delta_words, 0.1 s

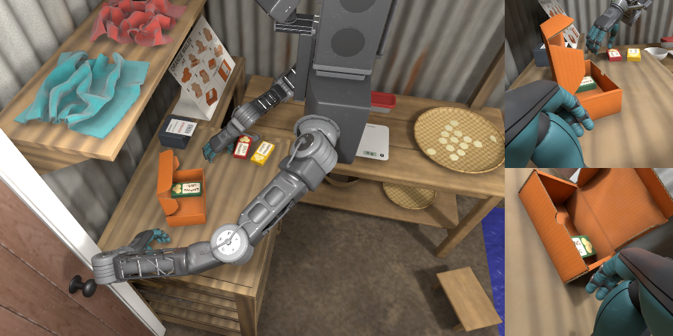R -147 1122 907, -17 97 20, -85 -4 -53, 69, tips 15 5 125, 21 89 125, 4 89 125, -13 90 122. L -302 1102 502, 50 86 8, 2 8 -100, 52, tips 15 -13 124, 21 -80 125, 4 -81 125, -13 -81 121. Base. Camera 1216, -1 80 60, 100 2 0

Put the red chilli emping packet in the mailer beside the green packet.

R right 30 down 7 away 32 cw 16 tipleft 1 close 1t500500500i500500500m500500500r500500500 L close 1t500500500i500500500m500499500r500500500
